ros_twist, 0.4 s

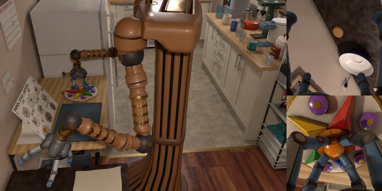R 627 -338 52, 0 0 -100, -29 -96 0, 42, tips 0 -31 178, 31 0 177, 0 31 178, -31 0 177. L 414 626 246, 52 12 -85, -69 -53 -50, 195, tips 0 110 179, 110 0 179, 0 -110 179, -110 0 179. Base. Camera -168 1426 1192, 13 -83 -55, -99 -16 0

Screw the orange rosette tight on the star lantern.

right_twist: {linear: {x: 0.000, y: 0.000, z: 0.005}, angular: {x: 0.00, y: 0.00, z: 0.00}}
right_gripper: {position: 0.029}
right_thumb: {thumb_x: 0.000, thumb_y: -0.034, thumb_z: 0.015}
right_index: {index_x: 0.048, index_y: -0.004, index_z: 0.021}
right_middle: {middle_x: 0.000, middle_y: 0.052, middle_z: 0.023}
right_ring: {ring_x: -0.049, ring_y: 0.000, ring_z: 0.023}
left_twist: {linear: {x: 0.000, y: 0.000, z: 0.000}, angular: {x: 0.00, y: 0.00, z: 0.00}}
left_gripper: {position: 0.195}
left_thumb: {thumb_x: 0.000, thumb_y: 0.000, thumb_z: 0.000}
left_index: {index_x: 0.000, index_y: 0.000, index_z: 0.000}
left_middle: {middle_x: 0.000, middle_y: 0.000, middle_z: 0.000}
left_ring: {ring_x: 0.000, ring_y: 0.000, ring_z: 0.000}
cmd_vel: {linear: {x: 0.000, y: 0.000}, angular: {z: 0.000}}
